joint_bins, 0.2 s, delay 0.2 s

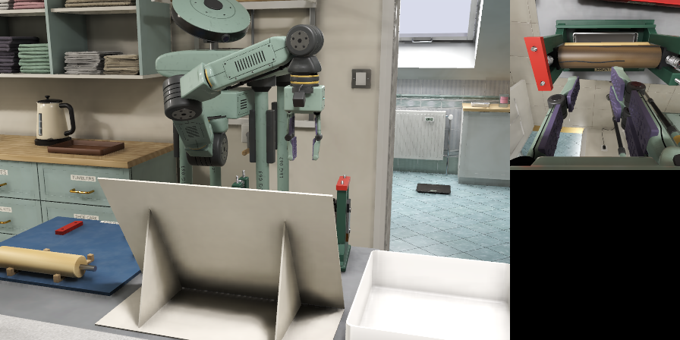R joints -7 120 -77 71 -64 110 81, 579 403 1114, -1 0 -100, 9 -100 0, 40. Torso joints 617. Base. Camera 1814 730 1358, -92 -33 -22, -34 94 -1

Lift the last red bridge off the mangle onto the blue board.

106 125 118 104 120 129 120 84 128 128 128 128
